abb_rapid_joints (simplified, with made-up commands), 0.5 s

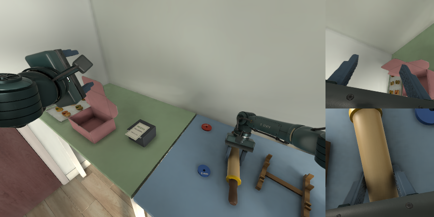R joints 69 45 -94 51 -76 86 -146, 469 -381 20, -35 20 -91, 50 86 0, 47. L joints 134 53 -120 136 -155 70 23, 509 182 460, 99 -4 -12, -12 -21 -97, 79. Torso joints 498. Base. Head -6 34. Camera 117 -9 584, 82 -8 -57, -10 -100 0
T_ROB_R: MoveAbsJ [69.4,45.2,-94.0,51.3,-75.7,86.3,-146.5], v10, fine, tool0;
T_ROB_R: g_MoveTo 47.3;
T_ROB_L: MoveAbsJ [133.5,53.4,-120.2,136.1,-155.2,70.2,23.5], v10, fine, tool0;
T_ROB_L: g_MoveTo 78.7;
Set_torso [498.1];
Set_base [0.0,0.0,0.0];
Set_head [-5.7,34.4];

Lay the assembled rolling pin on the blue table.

T_ROB_R: MoveAbsJ [69.3,44.6,-93.9,50.0,-75.5,87.0,-147.1], v20, fine, tool0;
T_ROB_R: g_MoveTo 37.4;
T_ROB_L: MoveAbsJ [133.6,53.4,-120.2,136.1,-155.2,70.1,23.5], v10, fine, tool0;
Set_base [0.0,-0.1,0.0];
